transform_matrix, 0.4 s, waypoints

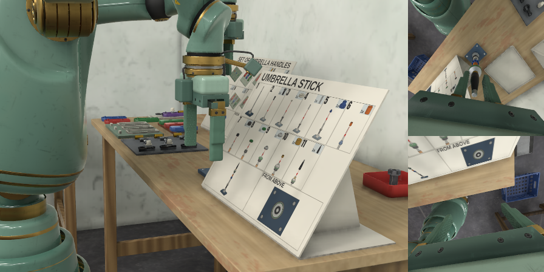R 291 -407 161, 0 0 -100, 0 -100 0, 110. L 474 -60 260, 0 0 -100, 85 52 0, 30. Base. Camera -28 -1226 353, 36 91 -19, 93 -36 1
right matrix: 1.000 -0.001 -0.001 0.291 -0.001 -1.000 0.000 -0.407 -0.001 0.000 -1.000 0.161; gripper: 0.110
left matrix: -0.519 0.855 0.000 0.474 0.855 0.519 -0.003 -0.060 -0.003 -0.001 -1.000 0.260; gripper: 0.030
base: 0.000 0.000 0.000

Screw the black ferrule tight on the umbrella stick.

left matrix: -0.520 0.854 0.000 0.473 0.854 0.520 -0.003 -0.060 -0.002 -0.002 -1.000 0.261; gripper: 0.008
